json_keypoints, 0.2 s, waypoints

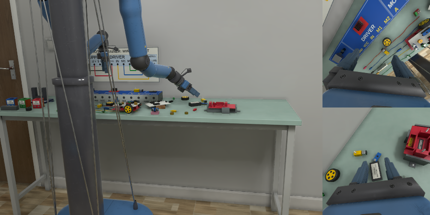R 521 -471 881, 39 -66 -64, -86 -51 0, 48. L 547 127 1025, 1 -2 -100, -85 -53 0, 94. Base. Camera -1348 -683 1270, 94 22 -24, 22 -98 -3
{"right": {"points": [473.5, -391.7, 957.6, 549.9, -453.3, 880.6, 491.7, -488.2, 880.8]}, "left": {"points": [545.4, 129.3, 1145.3, 498.7, 97.0, 1025.2, 595.4, 157.3, 1025.5]}, "base": [0.0, 0.0, 0.000]}

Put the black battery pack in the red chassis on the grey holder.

{"right": {"points": [475.2, -384.6, 939.3, 558.5, -439.5, 862.3, 494.6, -482.6, 862.4]}, "left": {"points": [545.4, 129.1, 1145.3, 498.8, 96.8, 1025.2, 595.5, 157.1, 1025.5]}, "base": [-0.1, 0.0, 0.000]}
